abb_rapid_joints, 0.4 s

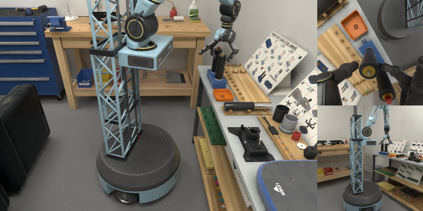R joints 9 25 42 131 -30 33 -108, 477 215 948, 0 0 -100, -96 28 0, 62, tips 0 -44 169, 30 124 157, 0 42 171, -30 125 157. Torso joints 509. Base. Camera 493 -1124 1450, -24 80 -55, 96 29 1
MoveAbsJ [9.0,24.7,41.6,131.4,-30.2,33.4,-107.6], vmax, fine, tool0;
g_MoveTo 61.8;
Set_thumb [0.0,-43.6,168.9];
Set_index [30.3,124.4,157.2];
Set_middle [0.0,41.6,170.6];
Set_ring [-30.3,124.6,157.1];
Set_torso [509.0];
Set_base [0.0,0.0,0.0];

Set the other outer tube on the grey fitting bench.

MoveAbsJ [8.6,24.9,41.2,131.6,-30.7,32.9,-107.1], vmax, fine, tool0;
g_MoveTo 62.2;
Set_thumb [0.0,-43.7,168.8];
Set_index [30.3,124.6,157.6];
Set_middle [0.0,41.8,170.0];
Set_ring [-30.3,124.3,157.3];
